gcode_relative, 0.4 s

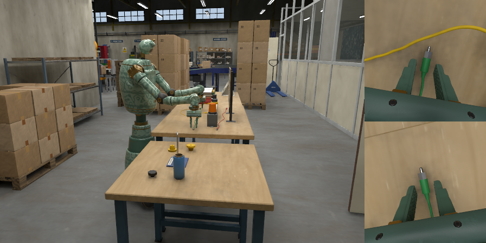R 556 -436 884, 1 -34 -94, -100 -3 1, 30. L 531 372 886, -2 34 -94, 100 3 -1, 30. Base. Camera 787 -2437 1406, -15 96 -23, 99 16 -1

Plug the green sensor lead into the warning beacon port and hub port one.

T1 G91 G1 X-0.6 Y-2.7 Z-7.6
T2 G91 G1 X0.2 Y2.0 Z-7.7
